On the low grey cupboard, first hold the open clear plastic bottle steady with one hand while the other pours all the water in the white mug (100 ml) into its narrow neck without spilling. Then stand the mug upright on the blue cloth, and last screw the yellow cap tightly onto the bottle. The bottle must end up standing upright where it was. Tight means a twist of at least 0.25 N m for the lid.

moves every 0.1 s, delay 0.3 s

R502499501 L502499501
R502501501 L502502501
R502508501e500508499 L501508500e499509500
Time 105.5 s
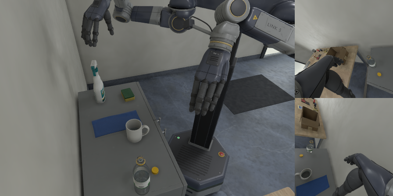C538 R455571437500600500454500411096t515488623i521606624m504606625r487607622l472604602e467571520 L537586365500600500546500589096t515512623i521394624m504394625r487393622l472396602e622562374

R501516500e500517498 L502516500e499517500
R501521500e499522498 L502522501e500522500
R502525500e500525500 L501525500e500525499
R502522501e500521500 L501522500e500522500
R502518501e500519499 L502519501e500519500
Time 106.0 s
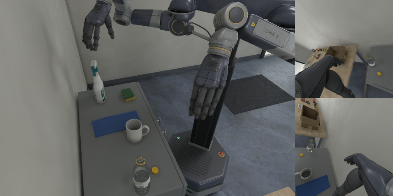C538 R455577437500600500454500411096t515488623i521606624m504606625r487607622l472604602e467575520 L537592365500600500546500589096t515512623i521394624m504394625r487393622l472396602e622566374

R502516501e499518498 L503517501e500519500
R502516501e499518498 L502517501e499519500
R502517500e500518499 L501517501e499518500
R502517500e500517499 L501517500e499518500
R501512501e500514498 L502512500e499515501
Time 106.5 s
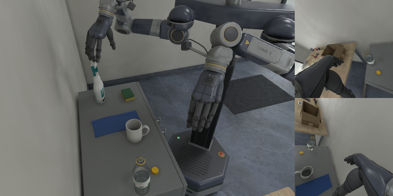C538 R456589437500600500454500411096t515488623i521606624m504606625r487607622l472604602e467587520 L537603365500600500546500589096t515512623i521394624m504394625r487393622l472396602e623578373

R501505501 L502505501e499508501
hold
hold
hold
hold
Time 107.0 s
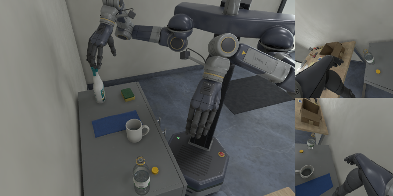C538 R455595437500600500454500411096t515488623i521606624m504606625r487607622l472604602e467594520 L537610365500600500546500589096t515512623i521394624m504394625r487393622l472396602e622586374

R507507500499498498500 L501506493502500504500t500496501i500504501m500504500r500504500l500503502
R512516500499496495500 L502513486504501508500t500495501i500502501m500501500r500505500
R517525499499495492500 L503520479507501511500t500484504i500508503m500505501
R522532499498493490500 L502526473509501514500t500496501i500503501m500501500
R525538499497492488500e506538505 L501531468510502517500t500502500i500501500m500502500
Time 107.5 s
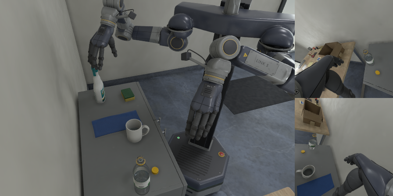C538 R457598437503600499456500410096t515488623i521606624m504606625r487607622l472604602e467596520 L537612363496600502546500589096t515510624i521397625m504396625r488395622l472397603e623587373

R525542498497491487500e509540504 L500534467511502520500
R522544496497490487500e511542500 L498536469512502520500m500501500
R518544494497490487500e512541497 L495536472512502520500
R511544491498491487500e512538493 L489537477512502520500
R505543487497491486500e511533489 L484537483512502520500
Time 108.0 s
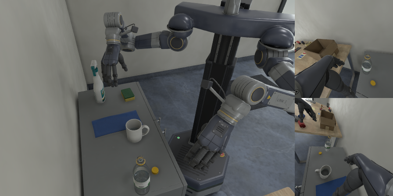C538 R470618436524597497470505405096t515488623i521606624m504606625r487607622l472604602e470614522 L535628347467592521550498587091t515507625i521403627m504398625r488398622l472399604e636609373

R499544484497491486500 L479537489511502520500
R494544482497491487500 L475537494511502520500
R489543479497491488500 L472537499512501519500
R486543478497491488500 L470536501512501519500
R486538480498492489500e496502471 L472532502510501517500
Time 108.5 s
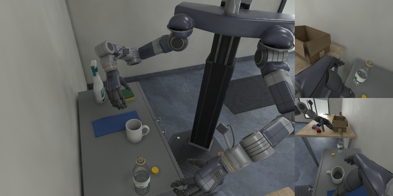C538 R474642429550587499489505401096t515488623i521606624m504606625r487607622l472604602e477635518 L525648337438566542555498584092t515507624i521403627m504399626r488398622l472399604e635633381

R488532483498494491500e494498472 L477527503508501514500
R491524487498495493500 L483520503506501511500
R495516491499497495500 L489514502504501507500
R498507496499499498500 L495505501501500504500
L500500501
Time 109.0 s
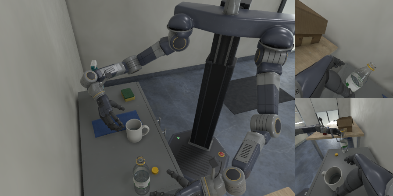C538 R467663418567574505505501400096t515488623i521606624m504606625r487607622l472604602e476639503 L510664338423534554558499582092t515507624i521403627m504399626r488398622l472399604e618644390

R501499501500500501500 L502499502500500500500
hold
R502500500 L501499501t500499500i500497499m500501500r500501500l500501500
R508506501 L496501506t500496501i500495499
R515512503 L490503512t500499500i500496499
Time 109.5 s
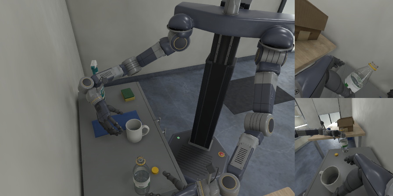C538 R466666416569572505508500400096t515488623i521606624m504606625r487607622l472604602e476639498 L507667338422529555558500581092t515507624i521403627m504399626r488398622l472399604e611644391

R520516504 L485505516t500497501i500495499
R522519504 L482505517t500494501i500499500m500502500
R521520503 L481507517t500502500i500499500m500501500
R520518502e510511506 L482507516t500501500i500499500
R517515502 L485505513t500497500i500501500m500501500
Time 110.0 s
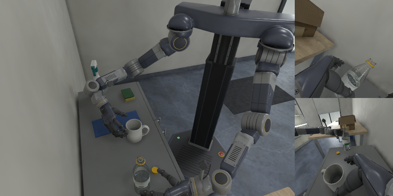C538 R472673417569572505508500400096t515488623i521606624m504606625r487607622l472604602e479644500 L501669343422529556558500581091t515505625i521399626m504399626r488399622l472400604e609645393

R514512501 L489503510t500491501i500504501m500502500
R509507501 L495501505t500491501
L500500502t500507499i500494498m500498500
Li500494498
Rt500504501m500496500r500496500l500497502 Lt500503498i500495498m500504500r500504500l501516505
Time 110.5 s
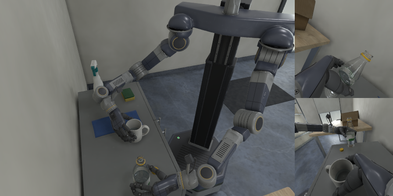C538 R481682418569572505508500400096t515488623i521606624m504606625r487607622l472604602e485650504 L492672350422529556558500581080t515498626i521404627m504402625r488399622l472400604e603645396

Rt500512501m500488500r500488500l500491505 Lt500492499i500505499m500511500r500512500l501518505
Rt500511501m500488500r500488500 Lm500511500r500512500l501515504
Rt500513500m500488500r500488500l501491504 Lt500491500m500512500r500512500l500508501
Rt500511500m500488500r500488500l501490503 Lt500489500i501506499m500512500r500512500l500506500
Rt500502501i500498501m500501500r500502500l500501499 Lt500489500i500509500m500512500r500512500
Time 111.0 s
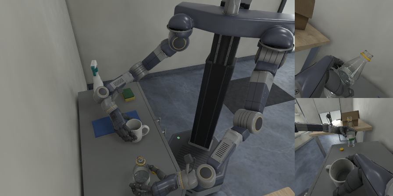C538 R481682418569572505508500400092t515496624i521606624m504599625r488599622l472599605e486651504 L492672350422529555558500581077t515498625i521406627m504408626r488407622l473415609e603645396

Rt500504501i500495502m500502500 Lt499503500i500510500m500505500r500505500
Rt500509501i500493502m500501500 Li500510500m500499500r500499500
Ri500495502r500502500 Lt500498499i500498499m500501499r500501500l500498500
Rt500511500i500495501m500497500r500499500l500499501 Lt500491500i500497500m500502499
Ri500497501 Lt500487500i500499500m500504499
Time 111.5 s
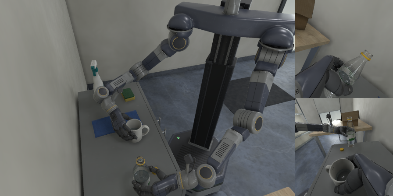C538 R481682418569572505508500400081t515503625i521604625m504593625r487594622l472595606e486651504 L492672350422529555558500581061t515495625i521418626m504420626r488420622l473422609e603645396

Ri500496501m500497500 Lt500487500i500503500m500505499r500502500
Rm500495500r500499500l501498501 Li500504499m500507499l500501500
Lt499489499i500504500m500508499r500503499
Lt499489499i500503500l500502500
Lt499488499
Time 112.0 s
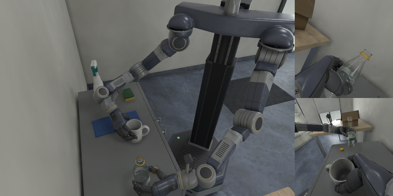C538 R481682418569572505508500400077t515505625i521602626m504593625r488594622l472595607e486651504 L492672350422529556558500581058t516491625i521418626m504419625r487420622l473420609e603645396

hold
hold
hold
R502499501 L502498501
R503499501 L503498501
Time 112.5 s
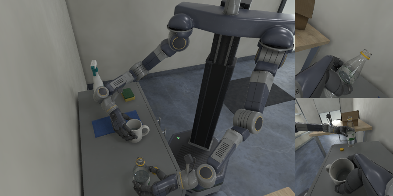C538 R481682418569572505508500400076t515505625i521600626m504593625r488594622l473593608e486651504 L492672350422529555558500581056t516491625i521420625m504420625r487421621l473422609e603645396

L503498501
R502499501
hold
hold
R501494501t500514500i500496501m500495500r500498500
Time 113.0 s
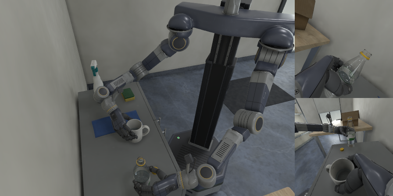C538 R481682418569572505508500400076t515505625i521600626m504592625r488594622l473593608e486651504 L493672350422529555558500581056t516491625i521420625m504420625r487421621l473422609e603646396

R501489500t501526497i500490502m500492499r500497500 Lt498489499
R500480499t503536495i500485503m501489499r500495500
R499475497499501500500m501488499r500495500
R490475487499505501500t504536494i500486502m501486499l500499501
R481477477499510503500r500496500
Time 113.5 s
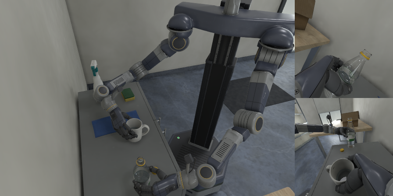C538 R481679418569572505508500400074t513507625i521598626m503593625r488592622l473593608e486651505 L493672350422529556558500581056t515491624i521420625m504420625r487421621l473422609e603646396

R474479470498513504500t505537493m500487499r500498500e485485486
R471480466497514504500e485484484
R473480464497514504500e488485481
R477480463497515504500e490486481
R482479462497515504500i499490501r500497500
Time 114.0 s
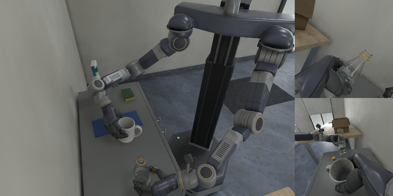C538 R471667406566575493492498400072t515507625i521595627m504592625r487590622l473592608e480645501 L493672350422529556558500581056t514491624i521420625m504420625r487420621l473422609e603646396

R488479461498515504500
R495480459498515504500
R501480458497515504500
R508479457497515505500e497489481
R514480456497515505500e497487479
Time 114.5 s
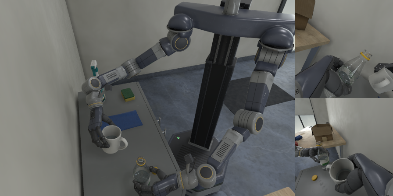C538 R460657384556578473465493406071t516507625i520595626m503592625r487590622l473592608e475638491 L493672350422529555558500581056t514491624i521420625m504420625r487420621l473422609e603646396

R518480455497515505500t501536494i501491502m501486499r500498500e498486474 Lt501488499r501502500
R519480457497515505500e500486471
R518481465497512507500e502488474
R516485476497508509500e503491480
R514488487497505511500e502495488 L502498502
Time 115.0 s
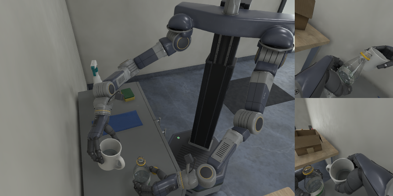C538 R465647358540581456442485420072t516507625i520596626m504592625r487590622l473592608e474632479 L493672350422529556558500581056t515491624i521420625m504420625r488420621l473422609e603646396

R513490495497503513500e502499494
R513492500498501515500e502502498
R513493502498500515500e501502499
R512493503498500515500
R512493503498500515500
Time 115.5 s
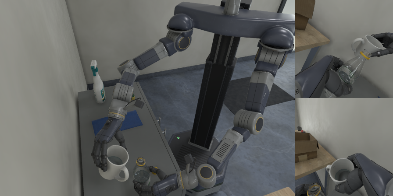C538 R472641348518584448438469429073t515507625i521596627m504592625r487590622l473592608e474628471 L493672350422529555558500581056t516490624i521420625m504420625r488420621l473422609e604646396

R512493502498500515500
R512494502498500514500
R510494502499500511500 Lt499489500m501507499r500502500
R507495502499499508500
R504497502
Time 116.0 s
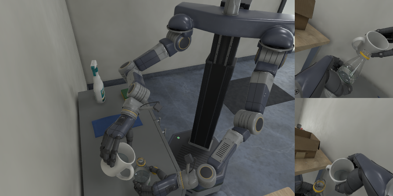C538 R477639349494583445449450430073t515507625i521596627m504592625r487590622l473592608e476631470 L493672350422529556558500581056t516490624i521420625m504420625r488420621l473422609e604646396

R502498502500500502500i500491501r501498500
hold
hold
hold
hold
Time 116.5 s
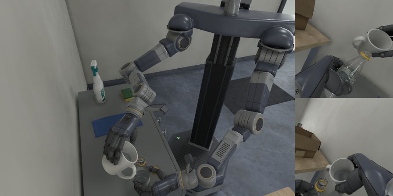C538 R478637349486581444455444431072t515507625i521595626m504592625r487590622l473592608e476632470 L493672350422529556558500581056t515491625i521420625m504420626r488421621l473422609e604646396

R501498501
hold
hold
hold
hold
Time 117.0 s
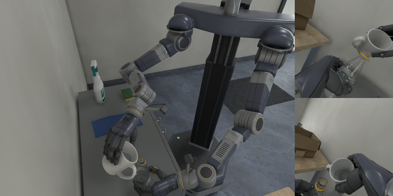C538 R478638349486582444455444430072t515507625i521595626m504592625r488590621l473592608e476632470 L493672350422529556558500581056t515491625i521420625m504420626r488421621l473422609e604646396

hold
hold
hold
hold
R504498501499500503500
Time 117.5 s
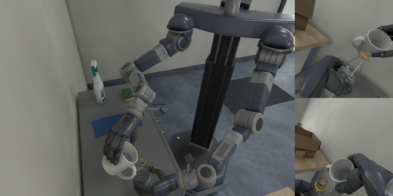C538 R478638349486582444455444430072t515507625i521595626m504592625r488590621l473592608e476632470 L493672350422529556558500581056t515491625i521420625m504420626r488421621l473422609e604646396

R506498500499500505500
R507499500499500507500
R507500501499500508500
R506500502499500508500
R506498502499500508500e501500498
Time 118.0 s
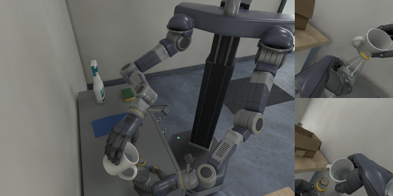C538 R479638349482580443458441431072t515507625i521595626m504592625r488590621l473592608e477633470 L493672350422529556558500581056t515491625i521420625m504420626r488421621l473422609e604646396

R505498502499500507500
R503497501499500506500
R502498501499500504500i500493502m500486500r500497501
R502497501500500503500
R502498502500500503500
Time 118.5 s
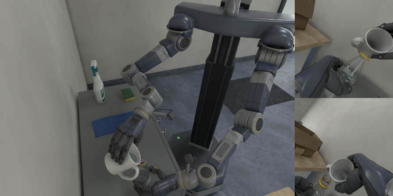C538 R481638349471576442466435432072t516507625i521595626m504592625r488590621l473592608e478634470 L493672350422529556558500581056t515491625i521420625m504420626r488421621l473422609e604646396

R503497502499500503500
hold
R502498501500500502500
R502498501500500502500
R502497501500500502500
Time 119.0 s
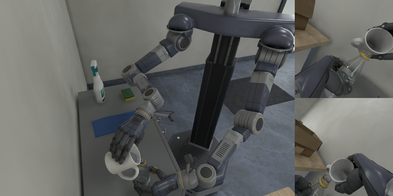C538 R481638349467574441470433433074t516507625i521598626m504592626r488590622l473592608e479635470 L493672350422529556558500581056t515491625i521420625m504420626r488421621l473422609e604646396

hold
R502498501499500502500
R502498501499500502500
R502498501500500502500
R502497501500500502500t500536493
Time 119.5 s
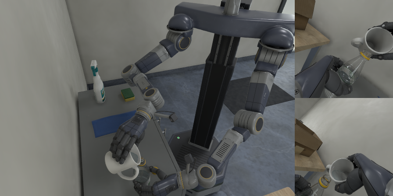C538 R481637349465573441471432433074t516506625i521598626m504592626r488589622l473592608e479635469 L493672350422529556558500581056t515491625i521420625m504420626r488421621l473422609e604646396

R502497502499500502500
R502497502499500502500 Lt501486499i500504500m500507499r500501500l500501500
R502498501500500502500
R502498501500500502500
R502498501500500502500
